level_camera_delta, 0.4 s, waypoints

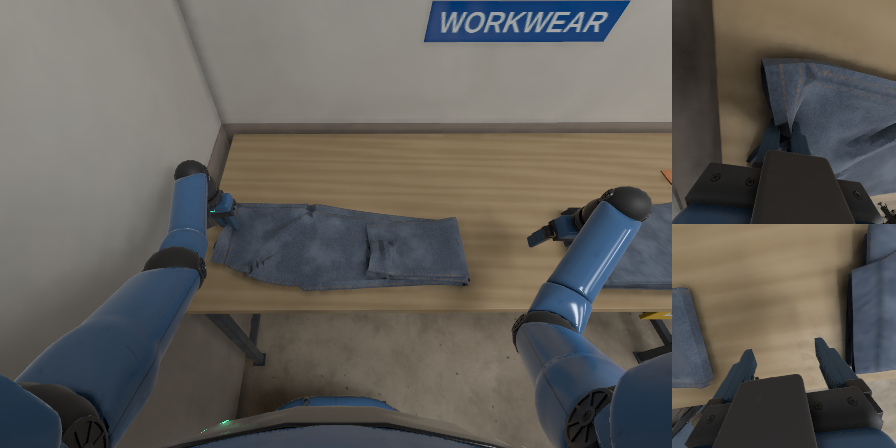R 561 687 429, 0 97 24, 100 0 1, 84. L -322 781 543, 17 99 0, 99 -17 1, 16. Base. Head 0 55. Camera 1600, 0 82 58, 100 0 0

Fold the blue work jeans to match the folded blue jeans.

R500500501 L503491499500501503495 B500500500 E501500
